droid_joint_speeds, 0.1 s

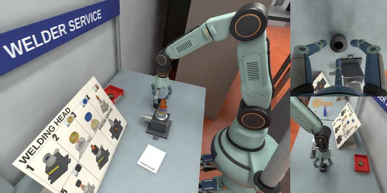R joints 13 10 114 3 46 -159, 393 -92 70, 0 -1 -100, -82 57 -1, 70, tips 0 -43 146, 37 21 147, -37 21 146. Torso joints 198. Base. Camera 281 631 667, 20 -75 -64, -95 -30 6

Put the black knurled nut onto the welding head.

[0.00, 0.00, 0.00, 0.00, 0.00, 0.00, 0.51, 0.000, 0.000, 0.000, 0.000, 0.000, 0.000, 0.000, 0.000, 0.000, 0.000, 0.000, 0.000, 0.00]
